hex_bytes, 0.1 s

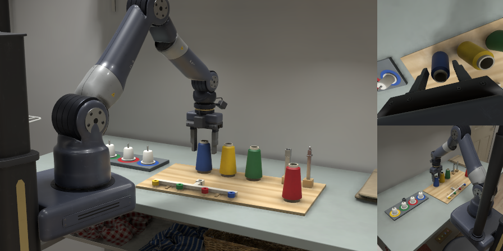R 52 456 1723, 0 100 -1, 87 0 -49, 62. Camera 544, 0 21 98, 100 0 0

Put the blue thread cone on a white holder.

800800800800800800A7A
